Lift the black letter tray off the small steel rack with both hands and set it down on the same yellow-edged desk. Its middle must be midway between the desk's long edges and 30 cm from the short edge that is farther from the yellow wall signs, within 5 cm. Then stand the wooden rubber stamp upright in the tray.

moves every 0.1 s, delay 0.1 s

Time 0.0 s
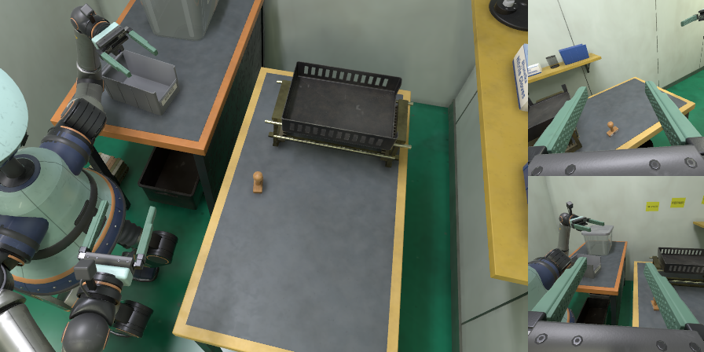C558 R434666337508507599599511491080e397724257 L420676441576507435435511425080e352738486

hold
L505502502500499501500
L513505506501498502500
L523509511501497503500
L530512514501496504500
L536514517502494505500
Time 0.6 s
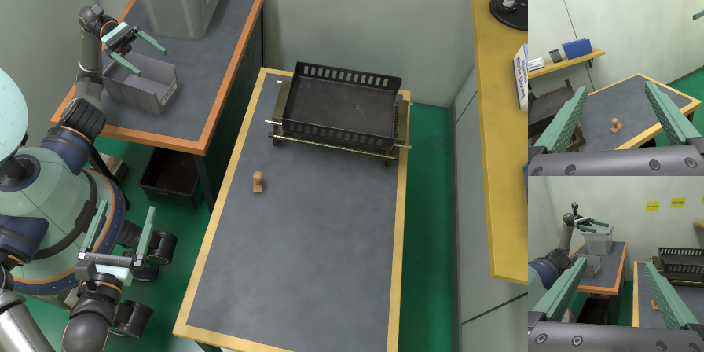C558 R434666337508507599599511491080e397724257 L427678445577511438437509423080e352737486

L542516520502493505500
L545517521502493506500e508487508
L546518522502493506500e512485509
L546518522502492506500e513483508
L546518522502492506500e514483508
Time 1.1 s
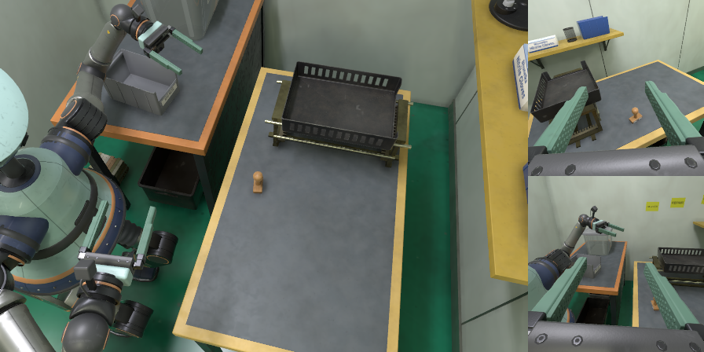C558 R434667337508507599599511491080e397724257 L451687456582521448445506416080e355730490

L546518522502493506500
L546518522502493506500
L545517522502492506500
L546517522502492506500
L546517522502492506500
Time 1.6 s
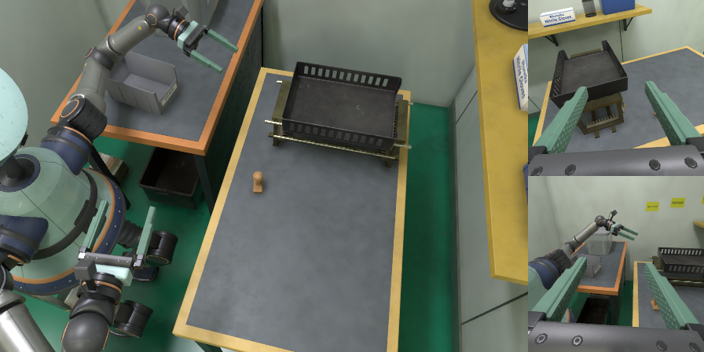C558 R434666337508507599599511491080e397724257 L475697468585533460456503410080e365720495

L545517522502492506500
L545517522502493506500
L546517522502493506500
L546517522502492506500
L544516521502492505500
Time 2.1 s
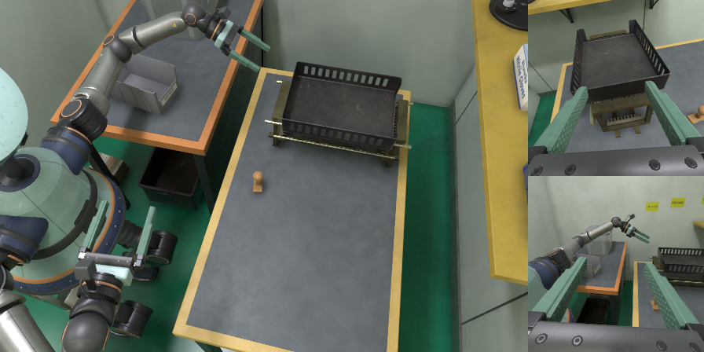C558 R434666337508507599599511491080e397724257 L500707481585545472468502405080e382710496

L542516520502493505500
L539515518502494505500
L533512516502494504500
L528509514501495503500
L522507511501496503500
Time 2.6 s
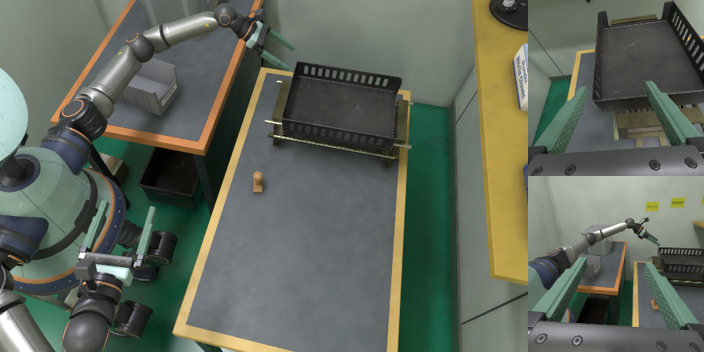C558 R434666337508507599599511491080e397724257 L520715491583553483478503402080e402704491

L517506508501497502500
L510504505500498501500
L504501502
hold
hold
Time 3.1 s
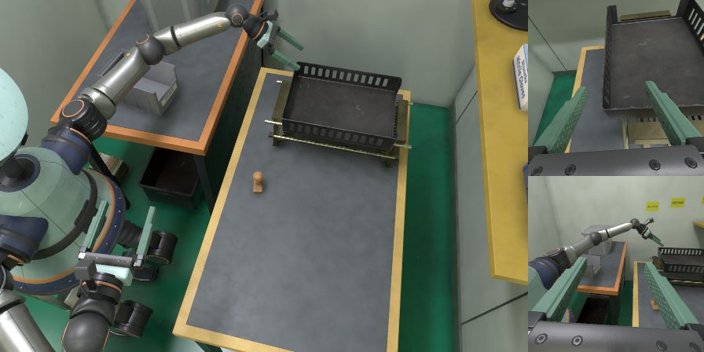C558 R434666337508507599599511491080e397724257 L527717494582556486481502402080e410703487

L507505499
L515513497498501501500e515497490
L520520494497502501500e521498486
L522523494497502501500
L519524495497502501500
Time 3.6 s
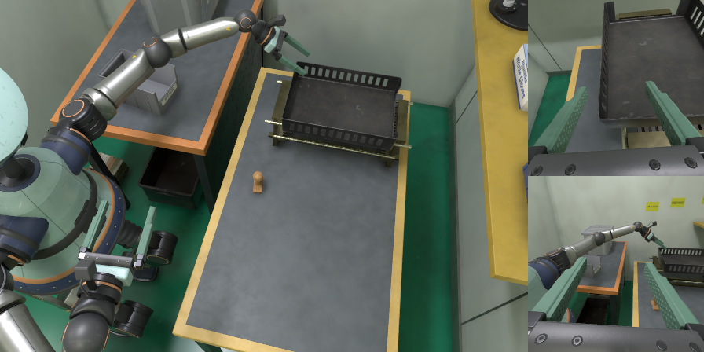C558 R434667337508507599599511491080e397724257 L533723492581556483480499402080e416702483

L516523496
L511518498
L507514498
L504507499
hold
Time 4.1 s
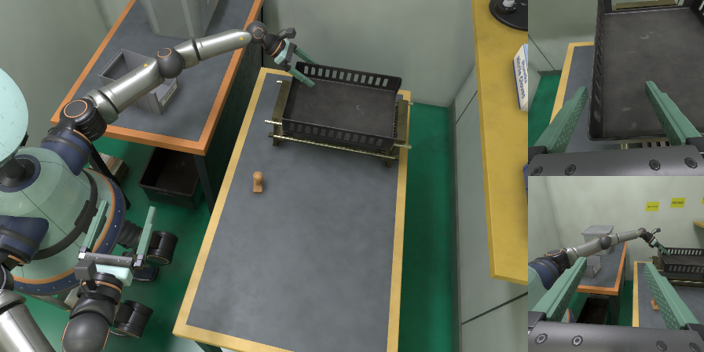C558 R434666337508507599599511491080e397724257 L540734491580556480478497402080e426705475

L500500500
L500500500500500500460
L500500501500500500460
L500500500500500500460
L500500500500500500460
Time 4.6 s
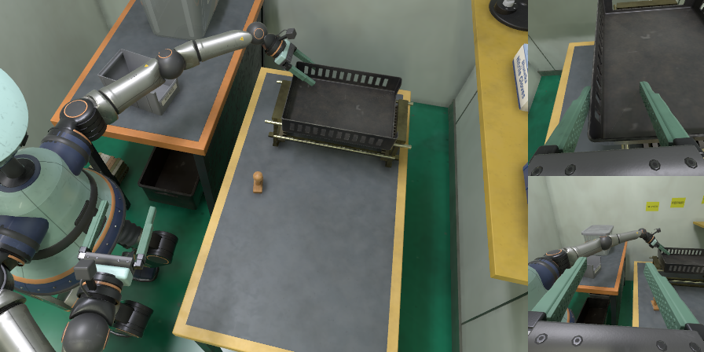C558 R434666337508507599599511491080e397724257 L540734491580556480478497402065e426705474

L500500500500500500460
L500500499500500500460
L500500499500500500462
hold
hold
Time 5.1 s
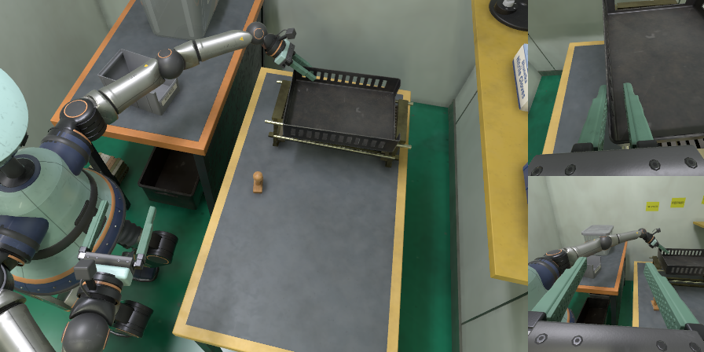C558 R434666337508507599599511491080e397724257 L540734491581556481479497402016e426705475

hold
L500500499
hold
hold
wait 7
R505504503499503501500 L499500495
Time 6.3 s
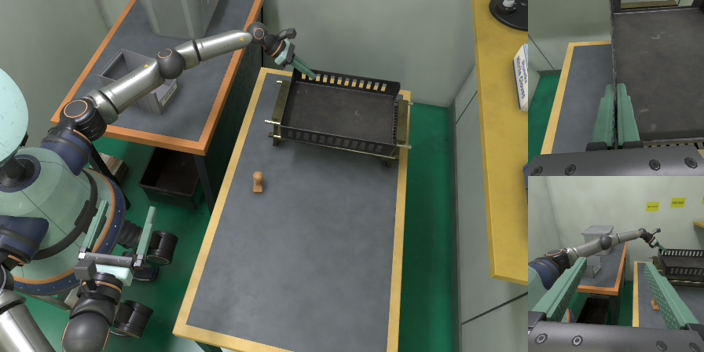C558 R434666337508507599599511491080e397724257 L540733491581556480479496402003e426705474

R512508507498506502497 L498500489
R517511511497509502500 L497500484
R522514513496511503494 L496500480
R526517516496513504500 L494501476501500501500
R529519517495515504491 L494501474
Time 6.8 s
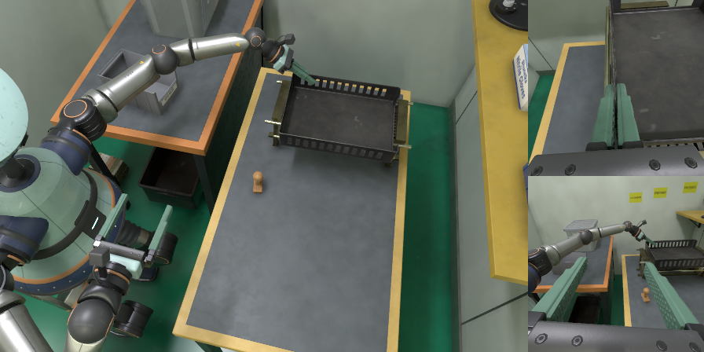C558 R442672342522513597596515476076e397723256 L539733483581556481480497402003e421705479

R531521518495516504500 L493502472
R531521518495516504497 L493502471500501502500
R531521518495516504500 L493502471500500502500
R530521518494516505500 L493502471501499503500
R530521518494516505500 L492502471501499503500
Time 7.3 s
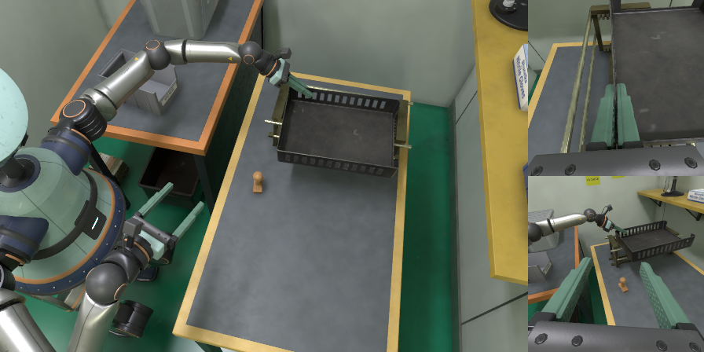C558 R459684352548525584583518447068e399719257 L535734469581556484482497402003e416704483

R531521517495517504495 L492502471500499503500
R531521517495517504500 L492503472499498504500
R530521517495516505497 L493503472499498504500
R530521517495516505500 L492503471499497504500e505494496
R530521516495516504497 L491502473499495504500e506492495
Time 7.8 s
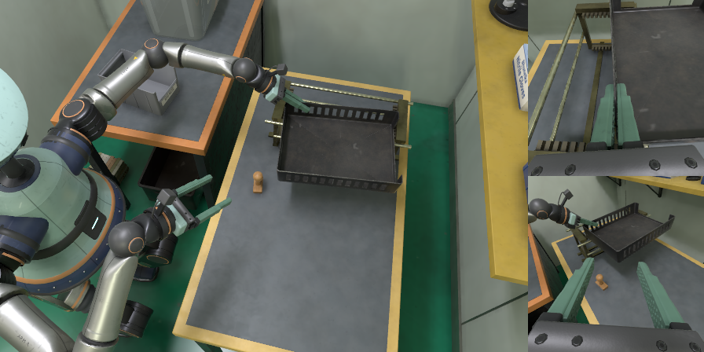C558 R475695362568537563562517423060e408712267 L532734454581557489488498401003e415703483

R529521516495516504500 L488502477499494503500
R529521516494517505500 L484501481499493503500
R528521516494516505500 L478501487498493503500
R527521516495515504495 L476500491498494501500
R524519514495514504500 L476499495498495500500
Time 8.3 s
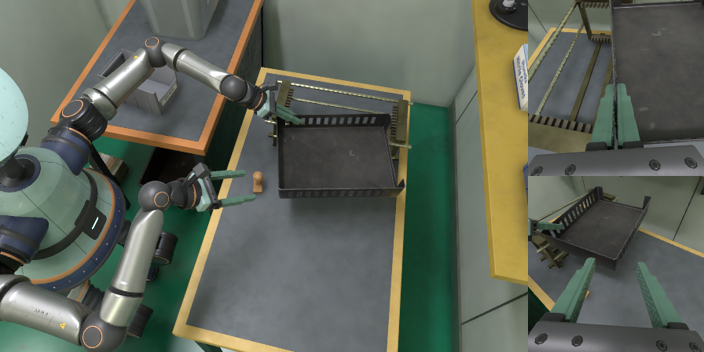C558 R491707370579549536535512407053e418707286 L523735444581559501502499400003e416701482

R521516513496513504500 L479499498498496500500
R517514511497511503500 L482499499498497500500
R515512509497509502500 L484498499498497500500
R512509507497507502500 L488498498498497499500
R508507505498505501497 L491498499
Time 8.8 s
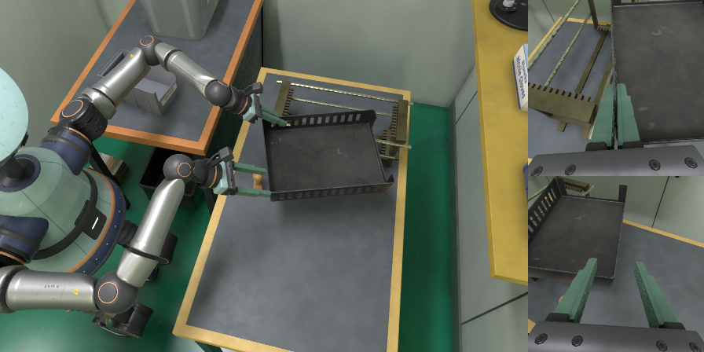C558 R502714376582555515514506401052e422704305 L513735442580560507510498401003e412702485

R504504503499502500497 L495498499499499499500
R501501500500501500500
R500500500
hold
L500499500
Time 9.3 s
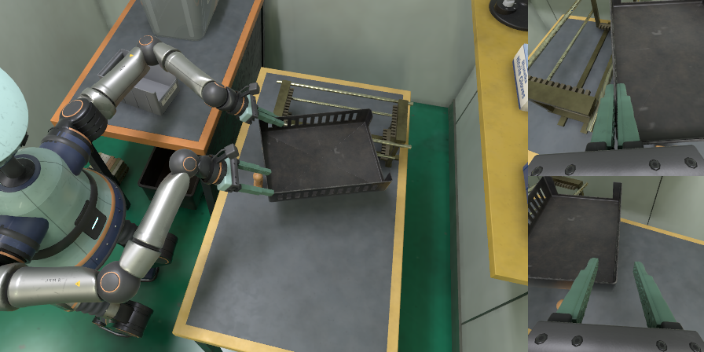C558 R503716377582556511510505401049e422703310 L511735442579560508511498401003e411702486

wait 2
R505506501500500500497
R511512502501500500500
R516518503502499500494
R519522503502499500494
R519526504502500500500
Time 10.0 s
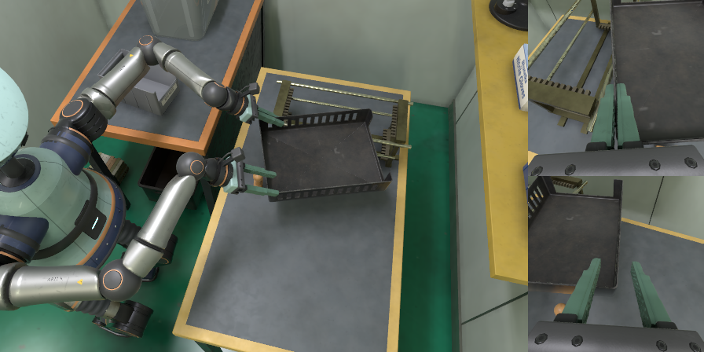C558 R508720378582556513511507401042e422706312 L511735442579560508511498401003e411702486

R518527504502500500500e500506510
R515523503e499503508
R512519501
R508516501
R506512500
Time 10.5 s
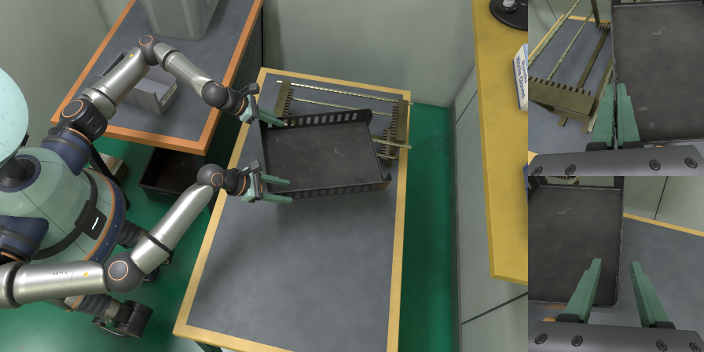C558 R517733380582555514511509401040e422710317 L511735442579560508511498401003e411703486

R503506500
hold
hold
R499500500500500500460
hold
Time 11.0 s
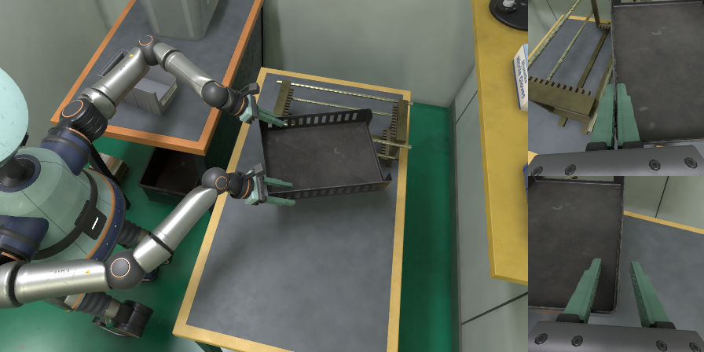C558 R518736380582555514511509401040e421711319 L511735442579560508511498401003e411703486

hold
hold
hold
hold
hold
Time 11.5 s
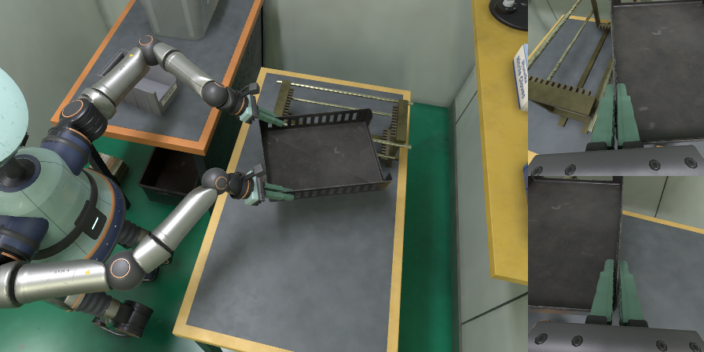C558 R518737379582555514510509401004e421711318 L511735442580560508511499401003e411703486

hold
hold
hold
R499492500 L500494497497500499500
R499485498500499499500 L499488495
R499480497500499499500 L499483493497500499500
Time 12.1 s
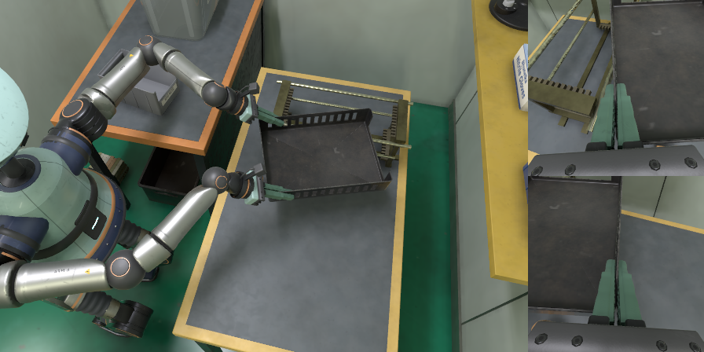C558 R518736379582556513510508401003e421710319 L511734442579560508511498401003e411703486

R499478496499499499500 L499483493496501499500
R499480497 L499484493496501498500
R499483498500499499500 L499486494
R499490499 L499492495
L500496497498501499500
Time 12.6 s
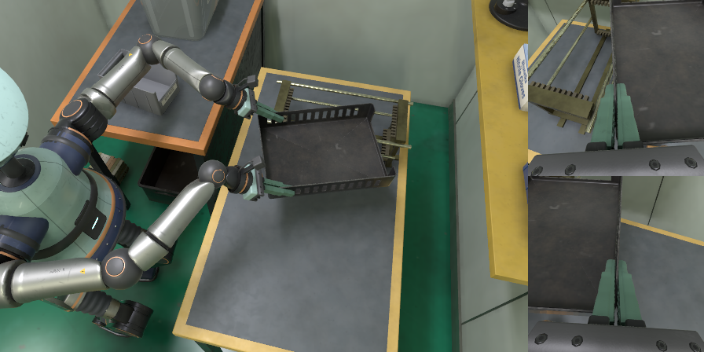C558 R518726376582556511510505401003e421705318 L511726440580560506512495401003e412701485

L500499498
hold
R499499500 L499499496
R497500492501499499500 L498500489
R494502483501500499500 L496502480e505494496
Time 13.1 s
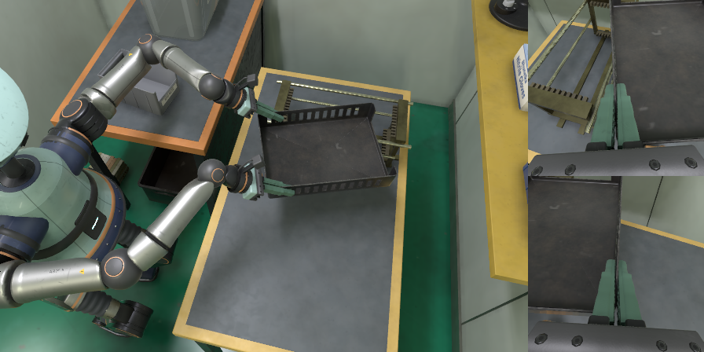C558 R518725376582556511510505401003e421705317 L511726439580560506511495401003e412701485

R489504473501502499500 L495504470498503499500e509494493
R483504466501504499500 L495505463498506499500
R478505459501507500500 L496507457498509500500
R473506456501510500500 L498508453498512500500
R471507454502512499500 L500508450499514500500
